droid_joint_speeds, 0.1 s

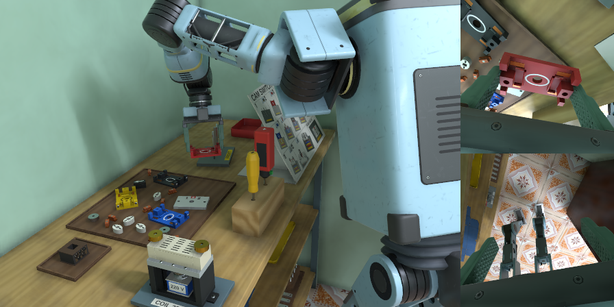R joints 101 37 -57 131 -77 115 -85, 330 -157 300, 0 0 -100, 0 -100 0, 110. L joints -36 128 23 97 118 -70 19, 401 433 113, -34 2 -94, -5 -100 0, 89. Torso joints 460. Base. Camera -723 545 572, 91 -15 -39, -18 -98 -4

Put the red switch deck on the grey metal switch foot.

[0.00, 0.00, 0.00, 0.00, 0.00, 0.00, 0.00, 0.00, -0.17, 0.19, 0.22, -0.76, 0.70, -0.20, 0.64, 0.23, 0.000, 0.000, 0.000, 0.00]
